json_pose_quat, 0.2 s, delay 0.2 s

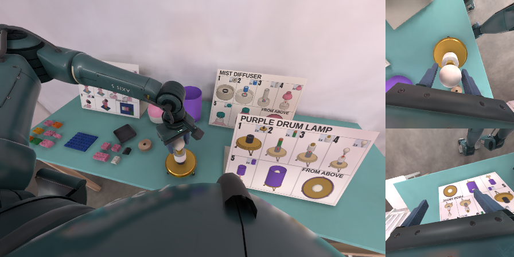R 274 -370 355, 0 0 -100, 0 100 0, 110. L 354 135 173, 0 0 -100, -78 63 0, 55. Base. Head 14 49. Camera 105 19 572, 64 16 -75, 25 -97 0
{"right": {"position": [0.274, -0.370, 0.355], "rotation": [0.000, 0.000, -1.000, 0.000], "gripper": 0.110}, "left": {"position": [0.354, 0.135, 0.173], "rotation": [0.001, -0.432, 0.902, -0.001], "gripper": 0.055}, "base": [0.000, 0.000, 0.000], "head": [0.248, 0.849]}

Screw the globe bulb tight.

{"right": {"position": [0.273, -0.370, 0.355]}, "left": {"position": [0.355, 0.135, 0.173], "rotation": [-0.002, -0.789, 0.614, 0.001]}}
